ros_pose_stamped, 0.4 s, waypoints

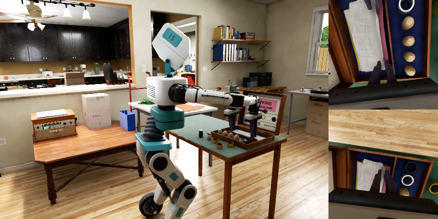R 607 -235 49, 10 2 -100, -98 -19 -10, 15. L 570 -49 49, 10 2 -99, -98 -19 -10, 16. Base. Camera -496 -1417 578, 34 92 -21, 94 -35 -2
right_pose: {position: {x: 0.6066, y: -0.2349, z: 0.0489}, orientation: {x: -0.772, y: 0.634, z: -0.031, w: 0.038}}
right_gripper: {position: 0.0150}
left_pose: {position: {x: 0.5697, y: -0.0488, z: 0.0493}, orientation: {x: -0.771, y: 0.635, z: -0.033, w: 0.039}}
left_gripper: {position: 0.0158}
base: {forward: 0.0000, left: 0.0000, turn_left: 0.000}

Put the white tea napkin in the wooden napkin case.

right_pose: {position: {x: 0.6049, y: -0.2347, z: 0.1014}, orientation: {x: -0.757, y: 0.623, z: -0.124, w: 0.152}}
left_pose: {position: {x: 0.5682, y: -0.0494, z: 0.1012}, orientation: {x: -0.756, y: 0.624, z: -0.124, w: 0.152}}
